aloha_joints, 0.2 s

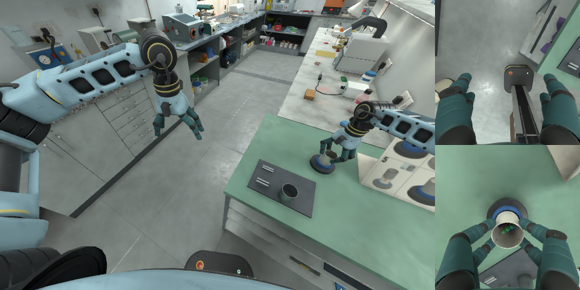R joints 97 51 -117 61 -75 75 -21, 556 -426 81, -2 1 -100, -89 -46 1, 35, tips 19 -26 131, 19 26 131, -19 26 131, -19 -26 131. L joints 100 46 -83 105 -79 102 -29, 451 169 257, 0 0 -100, 0 -100 0, 112, tips 19 66 131, 19 -66 131, -19 -66 131, -19 66 131. Torso joints 730. Base. Camera 132 8 577, 65 8 -76, 12 -99 0
[1.751, 0.802, -1.446, 1.829, -1.382, 1.782, -0.514, 1.00, 0.019, 0.066, 0.131, 0.019, -0.066, 0.131, -0.019, -0.066, 0.131, -0.019, 0.066, 0.131, 1.697, 0.894, -2.038, 1.062, -1.302, 1.304, -0.368, 0.31, 0.019, -0.026, 0.131, 0.019, 0.026, 0.131, -0.019, 0.026, 0.131, -0.019, -0.026, 0.131, 0.730, 0.000, 0.000, 0.000]

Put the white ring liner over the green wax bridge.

[1.751, 0.802, -1.446, 1.828, -1.382, 1.782, -0.515, 1.00, 0.019, 0.066, 0.131, 0.019, -0.066, 0.131, -0.019, -0.066, 0.131, -0.019, 0.066, 0.131, 1.682, 0.889, -2.038, 1.055, -1.302, 1.289, -0.369, 0.18, 0.019, -0.023, 0.130, 0.019, 0.020, 0.129, -0.019, 0.020, 0.129, -0.019, -0.021, 0.130, 0.730, 0.000, 0.000, 0.000]
